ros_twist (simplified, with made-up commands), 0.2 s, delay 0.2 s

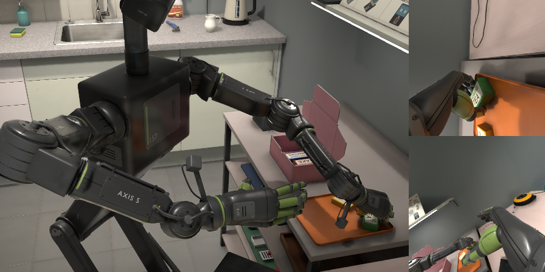R 495 -155 368, -2 97 -22, 98 7 21, 96, tips 15 -12 123, 21 106 124, 4 106 125, -13 107 122, -28 104 102. L 648 319 21, -11 60 -79, -98 -17 1, 40, tips 15 -18 124, 20 -72 126, 4 -73 126, -13 -70 121, -28 -68 109. Base. Camera 753 -865 897, -45 75 -49, 85 52 2

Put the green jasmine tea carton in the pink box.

right_twist: {linear: {x: 0.000, y: 0.000, z: 0.000}, angular: {x: 0.00, y: 0.00, z: 0.00}}
right_gripper: {position: 0.096}
right_thumb: {thumb_x: 0.000, thumb_y: 0.000, thumb_z: 0.000}
right_index: {index_x: 0.000, index_y: 0.000, index_z: 0.000}
right_middle: {middle_x: 0.000, middle_y: 0.000, middle_z: 0.000}
right_ring: {ring_x: 0.000, ring_y: 0.000, ring_z: 0.000}
right_little: {little_x: 0.000, little_y: 0.000, little_z: 0.000}
left_twist: {linear: {x: -0.055, y: 0.011, z: 0.110}, angular: {x: 0.01, y: 0.01, z: -0.17}}
left_gripper: {position: 0.025}
left_thumb: {thumb_x: 0.005, thumb_y: 0.012, thumb_z: 0.007}
left_index: {index_x: 0.000, index_y: 0.000, index_z: 0.000}
left_middle: {middle_x: 0.000, middle_y: 0.000, middle_z: 0.000}
left_ring: {ring_x: 0.000, ring_y: 0.000, ring_z: 0.000}
left_little: {little_x: 0.000, little_y: 0.000, little_z: 0.000}
cmd_vel: {linear: {x: 0.000, y: 0.000}, angular: {z: 0.00}}
